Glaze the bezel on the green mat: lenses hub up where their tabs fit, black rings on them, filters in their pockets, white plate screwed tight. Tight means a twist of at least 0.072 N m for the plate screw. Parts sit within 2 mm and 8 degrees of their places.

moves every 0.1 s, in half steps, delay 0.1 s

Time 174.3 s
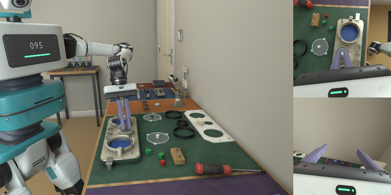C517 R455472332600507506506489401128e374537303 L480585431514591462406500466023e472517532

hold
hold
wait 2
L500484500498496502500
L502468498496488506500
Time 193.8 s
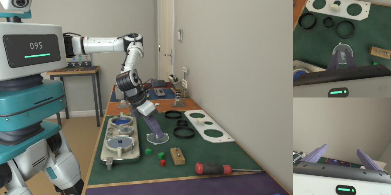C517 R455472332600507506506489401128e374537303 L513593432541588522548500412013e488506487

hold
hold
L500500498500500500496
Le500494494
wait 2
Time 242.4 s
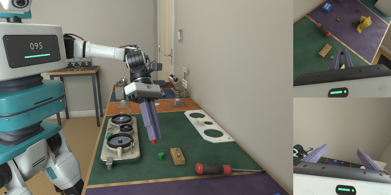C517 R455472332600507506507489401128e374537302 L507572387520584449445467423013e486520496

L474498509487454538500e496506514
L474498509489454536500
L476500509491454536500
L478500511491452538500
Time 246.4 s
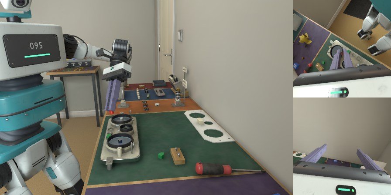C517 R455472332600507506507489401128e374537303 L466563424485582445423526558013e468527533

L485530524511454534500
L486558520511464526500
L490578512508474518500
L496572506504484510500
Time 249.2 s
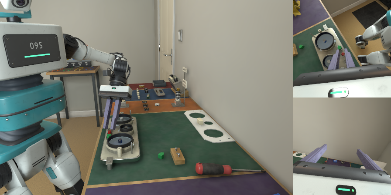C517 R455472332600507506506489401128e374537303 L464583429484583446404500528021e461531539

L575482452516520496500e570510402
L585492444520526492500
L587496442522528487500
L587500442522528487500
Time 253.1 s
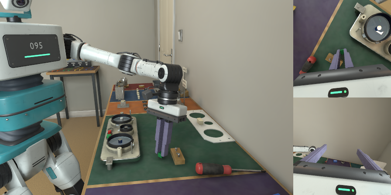C517 R455472332600507506507489401128e374537303 L513590397489599488431501572015e484526471

L500472508496548490500
L500480510496556488500
L498484510496558488500
L498488512496558488500
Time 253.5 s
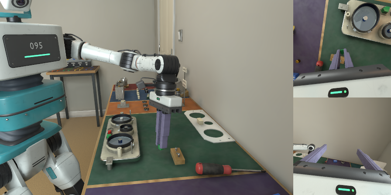C517 R455472332600507506507489401128e374537303 L513585399493599488466509593015e485524475

L498490512496558488500e506486520
L496492512496560488500
L494492512498560490500
L492492512498558490500
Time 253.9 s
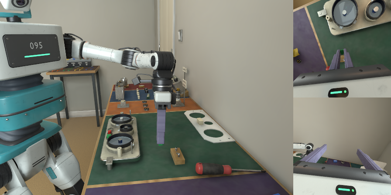C517 R455472332600507506507489401128e374537303 L512583402496599487512513598015e486522479

L494492514498558488500
L492494514498560488500
L490494514500560488500
L490494512500558488500
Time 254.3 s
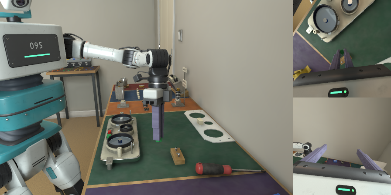C517 R455472332600507506507489401128e374537303 L510582405500599487555511583015e486521484

L490494514500558490500
L488494514500560490500e503488522
L488494514502560490500
L486496514502558490500
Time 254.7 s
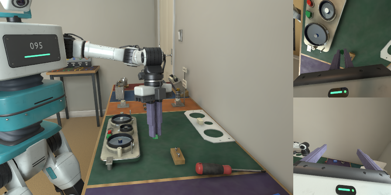C517 R455472332600507506507489401128e374537303 L508580408502599487587505550015e487519489

L486496516502558490500
L484496516502560490500
L484496516502560490500
L482498516502560490500
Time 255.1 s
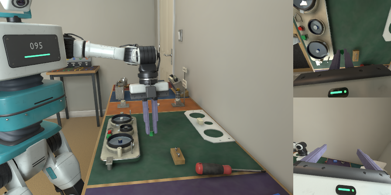C517 R455472332600507506507489401128e374537302 L504579411504599487600497506015e486519494

L482498516502558490500
L480498516502558492500
L480496516504560492500e499488522
L478496517504560490500
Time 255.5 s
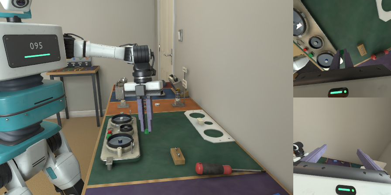C517 R455472332600507506507489401128e374537303 L500579414505599486594491467015e486519497

L478498519502560490500
L478500519502560492500
L478500519504558492500
L476498519504558492500
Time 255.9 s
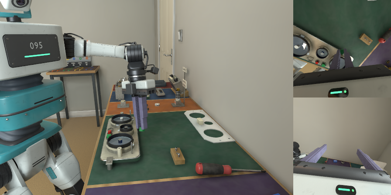C517 R455472332600507506507489401128e374537303 L495578419506599486564485425015e485517503

L474498519504560492500
L474498519504560492500
L474500521504560492500e496488520
L472500521504560492500
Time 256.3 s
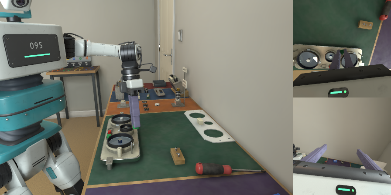C517 R455472332600507506506489401128e374537302 L489578423506599486523485404015e484515508

L472498521502560492500
L472498519502560492500
L470500519504558492500
L470500521504558492500
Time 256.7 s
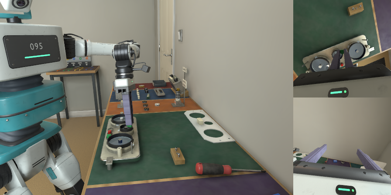C517 R455472332600507506507489401128e374537302 L483578428506599485477487404015e483514513

L470498521502560492500
L468498521502560494500
L467500523504560494500
L467500523502560492500e490488520
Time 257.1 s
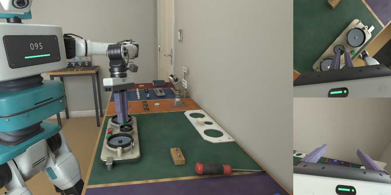C517 R455472332600507506507489401128e374537302 L476578432505599484436491424015e481514518

L466500521502560492500
L466500521502560494500
L464504521502560494500
L464508521500558494500
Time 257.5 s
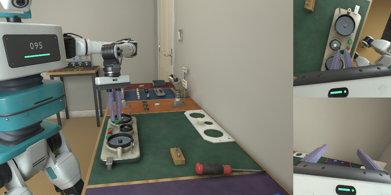C517 R455472332600507506507489401128e374537303 L468578437503599484408496461015e479512522

L466512521500554494500
L478522515500538496500
L488530506500520498500
L494522502
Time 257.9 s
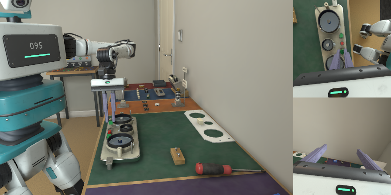C517 R455472332600507506507489401128e374537303 L463583440501598483401499490015e477514525

hold
L500500500500500498500
hold
hold
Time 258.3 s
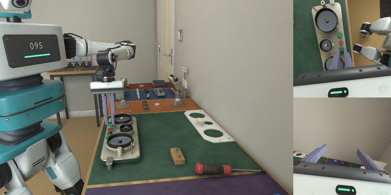C517 R455472332600507506506489401128e374537302 L463583440502598483400500490015e477515525

L500512500500500502500
L500524498
L500524498
L502516500
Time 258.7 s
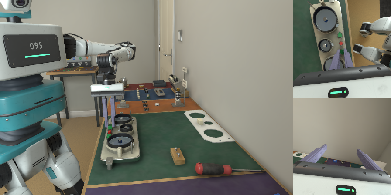C517 R455472332600507506507489401128e374537302 L463587440501598483400499491015e476517525

L500508500
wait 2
L500500500500500500510
L500500500500500500508
hold
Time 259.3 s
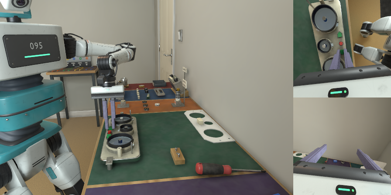C517 R455472332600507506506489401128e374537303 L463588440501598483400500490015e476517525

hold
hold
hold
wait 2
L502478500
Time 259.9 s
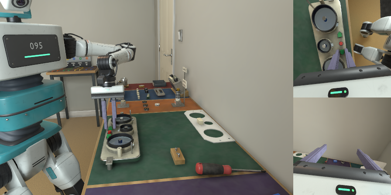C517 R455472332600507506506489401128e374537303 L463588440501598483400500490023e476517525

L508458502500498500500
L534454507498490500500
L562462513496480500500
L584478518494464498500
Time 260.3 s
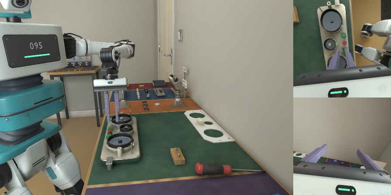C517 R455472332600507506507489401128e374537303 L470579441503598481402500483023e475513529

L599492522492450496500
L605502522490444496500
L605504522490444494500e484494520
L605504522490444492500
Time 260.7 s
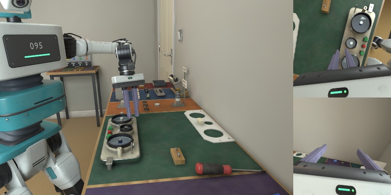C517 R455472332600507506507489401128e374537303 L492579446514597478416499445023e470512535

L605504522492444490500
L605506524494446490500
L605504522494446490500
L605504522494444490500
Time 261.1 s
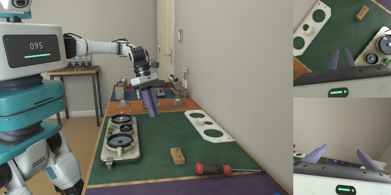C517 R455472332600507506506489401128e374537302 L516580452529594482447500415023e470513534

L605504522496444488500
L603504522498444488500
L603504522498444488500
L602504520500448488500
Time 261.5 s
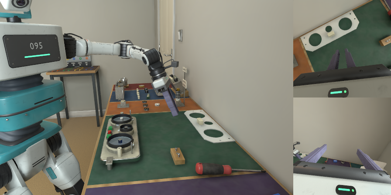C517 R455472332600507506506489401128e374537302 L539581457541591494487500401023e476515527

L596504520502456488500e529500447
L578502516502472492500
L554500511500488496500
L526500505
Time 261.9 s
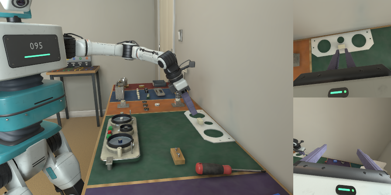C517 R455472332600507506506489401128e374537302 L555581460546589505510500400023e480515519

L508500500500500498500
hold
hold
hold
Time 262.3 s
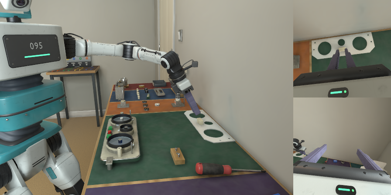C517 R455472332600507506506489401128e374537302 L557581461546588505511500401023e481515517

hold
L504508500500500500525
L510516502
L512524502
L514528504
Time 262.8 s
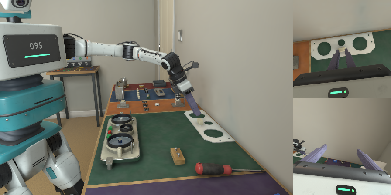C517 R455472332600507506507489401128e374537302 L559584461546588505511500401026e481517516

L516530502
L516528502500500498500
L512522502
L508516502
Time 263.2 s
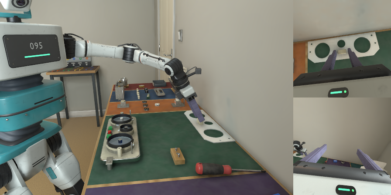C517 R455472332600507506506489401128e374537302 L562590461547588505511500401048e481519514

L506512502
L506510500
hold
hold
